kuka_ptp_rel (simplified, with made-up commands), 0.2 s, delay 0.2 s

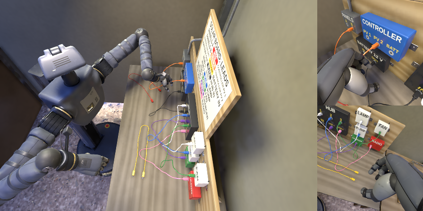R joints 143 84 -102 122 -68 82 -146, 387 -287 362, -7 25 -97, 96 26 0, 24, tips 15 20 125, 15 74 125, 7 43 74, -10 40 66, -21 39 60. L joints 128 62 -123 130 -120 99 -20, 497 342 227, 53 -4 -85, -6 -100 1, 24, tips 15 -19 125, 15 -74 125, 6 -43 74, -10 -40 66, -22 -39 60. Torso joints 638. Base. Camera 670 -405 1116, -17 53 -83, 93 37 5

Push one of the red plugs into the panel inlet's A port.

R: PTP_REL {A1 0.10, A2 -0.02, A3 0.08, A4 0.10, A5 0.05, A6 0.08, A7 0.14}
R: GRIP(23.4)
L: PTP_REL {A1 3.58, A2 9.84, A3 0.90, A4 -1.56, A5 -1.33, A6 2.07, A7 -16.70}
L: GRIP(24.6)
